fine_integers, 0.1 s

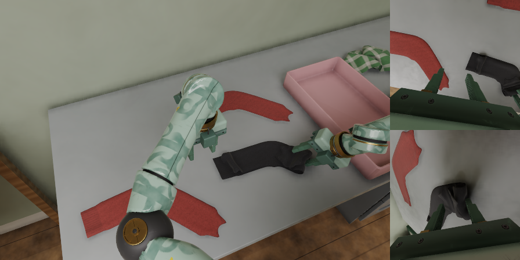R 487 -112 38, 47 27 -84, -73 -42 -54, 50. L 574 191 145, -1 0 -100, -2 -100 0, 52. Base. Camera 212 374 750, 56 -26 -78, -43 -90 -1
48692,-11161,3843,-22709,13129,-3837,4980,57442,19062,14497,-31371,342,129,5202,0,0,0

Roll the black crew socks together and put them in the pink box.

48810,-11134,3678,-22871,13222,-3725,4979,57441,19063,14493,-31371,340,131,5202,-16,-13,0
